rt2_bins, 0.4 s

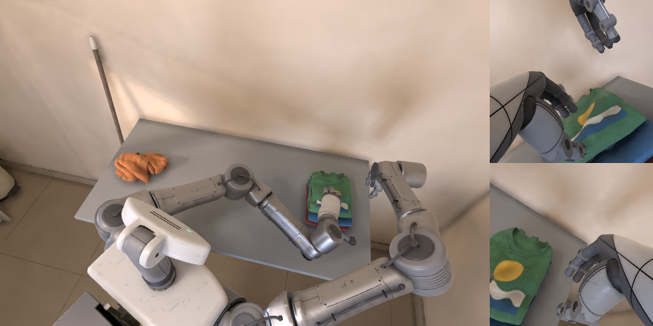R 756 -316 176, -16 5 -99, 92 36 -13, 41, tips 14 22 134, 25 79 135, 7 79 135, -11 80 132. L 652 -217 106, 48 17 -86, -81 -29 -51, 48, tips 13 -19 134, 25 -82 135, 7 -83 135, -11 -84 131. Base. Camera -16 -277 1104, 51 35 -79, 58 -82 1

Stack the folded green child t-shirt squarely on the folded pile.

0 132 121 144 126 134 108 150 128 128 128 128 128 128 128 128 128 128 128 128 127 121 116 137 105 134 137 128 128 128 128 128 128 128 128 128 128 128 128 128 128 128
